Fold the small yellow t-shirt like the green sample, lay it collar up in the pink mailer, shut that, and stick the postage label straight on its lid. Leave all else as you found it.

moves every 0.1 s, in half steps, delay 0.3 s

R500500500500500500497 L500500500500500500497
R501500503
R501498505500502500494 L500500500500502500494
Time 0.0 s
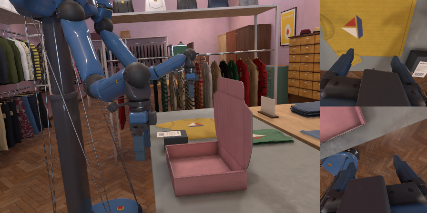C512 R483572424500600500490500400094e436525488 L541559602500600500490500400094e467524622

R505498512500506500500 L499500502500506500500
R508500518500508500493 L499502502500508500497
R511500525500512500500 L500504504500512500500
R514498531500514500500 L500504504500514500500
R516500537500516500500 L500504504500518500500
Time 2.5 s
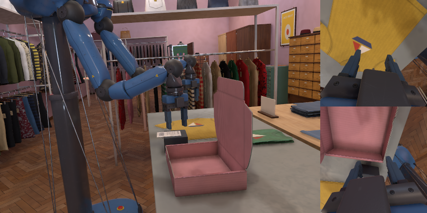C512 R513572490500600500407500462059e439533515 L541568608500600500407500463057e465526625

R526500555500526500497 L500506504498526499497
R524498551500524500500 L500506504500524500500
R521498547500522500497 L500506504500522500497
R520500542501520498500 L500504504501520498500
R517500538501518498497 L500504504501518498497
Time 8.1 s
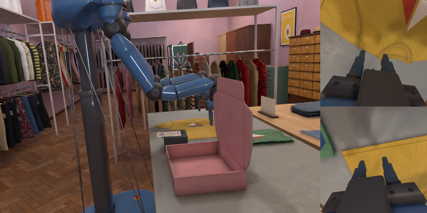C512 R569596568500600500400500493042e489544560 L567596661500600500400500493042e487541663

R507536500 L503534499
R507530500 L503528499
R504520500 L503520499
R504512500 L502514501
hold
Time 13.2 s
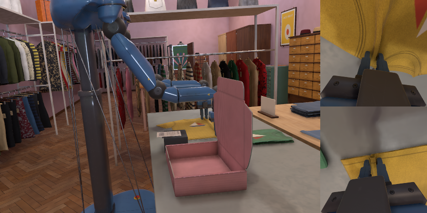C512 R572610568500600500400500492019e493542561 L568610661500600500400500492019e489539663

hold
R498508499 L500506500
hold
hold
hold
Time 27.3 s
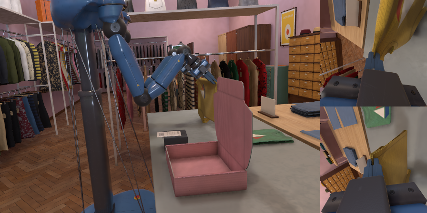C512 R571540580568573505427568494004e473550563 L561540673568573505427568495003e464551666

hold
hold
hold
hold
hold
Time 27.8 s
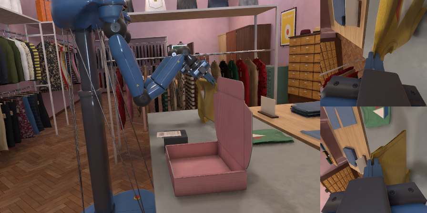C512 R571540580568573505427568494004e473551563 L561540673568573505427568495003e463551666

hold
hold
hold
hold
hold
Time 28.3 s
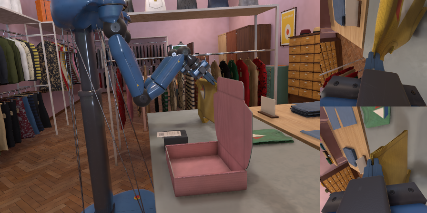C512 R571540580568573505427568494004e473551563 L561540673568573505427568495003e463551666

hold
hold
hold
R496504500 L496502500
R491508499 L491508499
R485514498 L485514498
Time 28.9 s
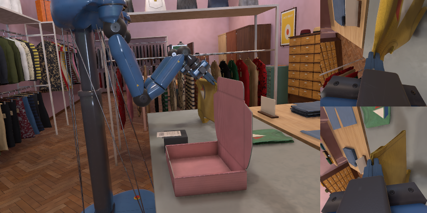C512 R571540580568573505427568494004e473551563 L561540673568573505427568495003e463551666

R480518498 L480520498
R475524499 L476524498
R470528499 L473528498
R469530498 L470530499
R469528498 L468530500
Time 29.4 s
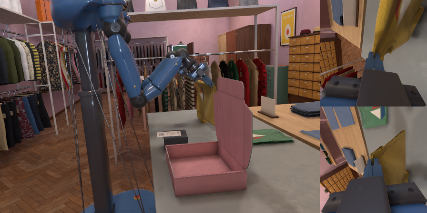C512 R567544579568573505427568494004e468552562 L558544673568573505427568495003e458552665

R469528498 L469528498
R471526497 L471524497
R471522497 L471522497
R471520497 L470520499
R473518498 L470518499
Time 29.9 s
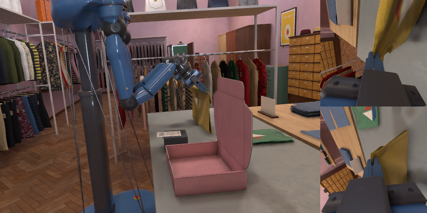C512 R559552579568573505427568494004e456554559 L549552672568573505427568495003e445554664

R471518497 L471518497
R471518497 L471518497
R470518499 L470518499
R470520499 L472520500
R471522497 L473522498
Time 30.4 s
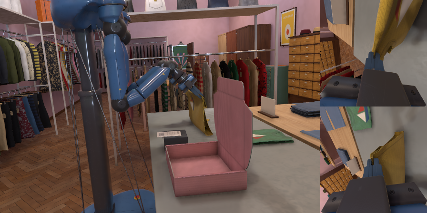C512 R551558578568573505427568494004e445554556 L542558671568573505427568495003e434554663

R471522497 L471522497
R471522497 L470522499
R473522498499500502500 L470524499
R473524498 L473524498
R473526498 L473526498
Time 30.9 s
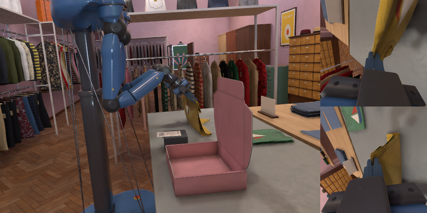C512 R543564578568573505427568494004e435553552 L534564671568573505427568495003e422553663

R471526497 L473526498
R470526499501502503500 L471524497501500503500
R470526499 L470526499
R471526497 L470526499
R471526497 L470526499
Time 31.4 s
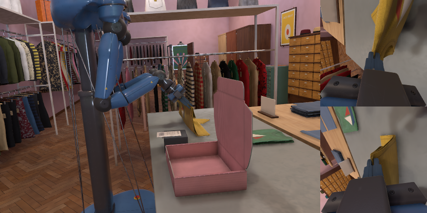C512 R535571577567574504426567494004e425551548 L526571670567574505427568495003e411550662

R469528498 L470528499499500502500
R469528498499498502500 L469530498
R469528498 L469528498
R469530498501500503500 L469528498
R469530498 L469528498501500503500
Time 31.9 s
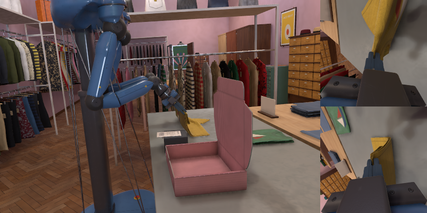C512 R526579576566575504425566494004e415547542 L517579670566575505425566494003e399545661

R470528496 L469530498
R471528497499500502500 L470530499
R470528499 L470528499
R470528499 L471528497499500502500
R469528498501500503500 L471526497
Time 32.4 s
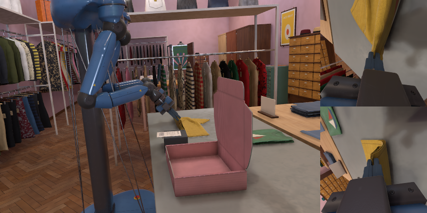C512 R519587576565576504424565494004e410544538 L509587669565576505424565495003e392541660

R470528496 L470528499501500503500
R469530498 L468530500
R466532499499500502500 L466530499499500502500
R467532497 L467532497499500502500
R467532497501500503500 L467532497501500503500
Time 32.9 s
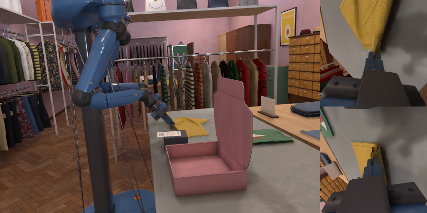C512 R510595575564577504423564494004e406540529 L500595669564577505423564495003e384536659

R469530498501500503500 L468530500
R473526498500500504500 L472526500501500503500
R475522499 L476524498
R482518499 L482516499
R489510498 L488510500
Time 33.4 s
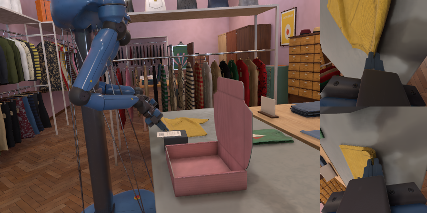C512 R501604574562578504422562494004e407537521 L492604668562578505422562495003e380532658

R496504500 L496504500
R497502501
hold
hold
hold
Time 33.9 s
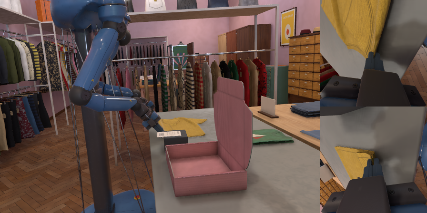C512 R498607574562579504421562494004e409536517 L489606668562578505422562495003e378531659

L500500500
R500500500500500500506 L500500500499500502510
L500500500499500502506
R500498500500500500515 L500500500500500500516
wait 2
L497498501
